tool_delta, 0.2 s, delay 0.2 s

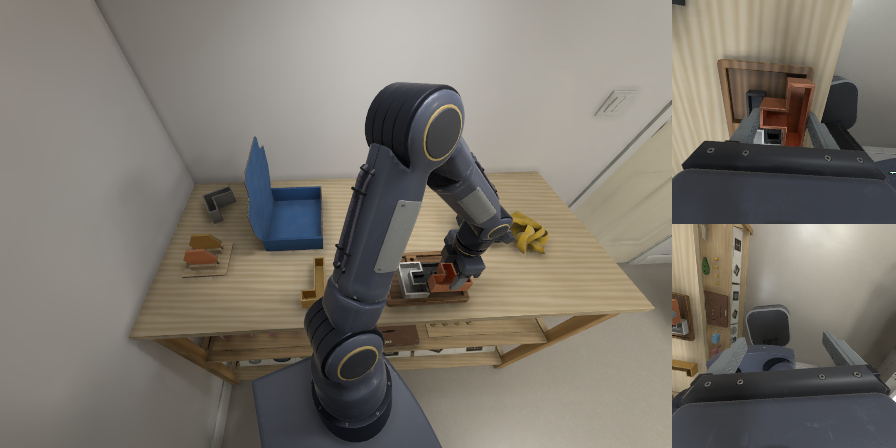R 469 306 -110, 0 100 0, 36 0 -93, 110. L 302 618 348, 0 100 0, 5 0 -100, 66. Base. Head 69 50. Camera 1569, 0 77 64, 100 0 0

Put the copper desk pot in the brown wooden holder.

L500501511500500500489 B500500500
